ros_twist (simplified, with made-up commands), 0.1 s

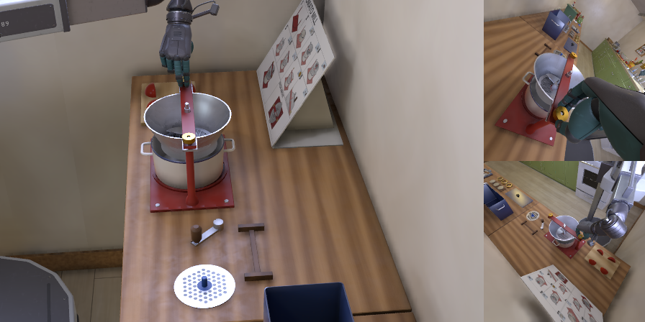R 674 2 197, 0 0 -100, -28 -96 0, 20, tips 12 30 121, 24 65 122, 8 65 123, -8 29 64, -17 31 56. Base. Camera 460 -1678 1142, 17 80 -58, 98 -21 0

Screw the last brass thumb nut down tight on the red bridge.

twist: {linear: {x: 0.006, y: 0.001, z: 0.001}, angular: {x: 0.00, y: 0.00, z: 0.00}}
gripper: {position: 0.005}
thumb: {thumb_x: -0.096, thumb_y: -0.189, thumb_z: 0.103}
index: {index_x: 0.011, index_y: 0.098, index_z: 0.029}
middle: {middle_x: 0.012, middle_y: 0.117, middle_z: 0.055}
ring: {ring_x: 0.000, ring_y: 0.000, ring_z: 0.000}
little: {little_x: 0.000, little_y: 0.000, little_z: 0.000}
cmd_vel: {linear: {x: 0.000, y: 0.000}, angular: {z: 0.00}}
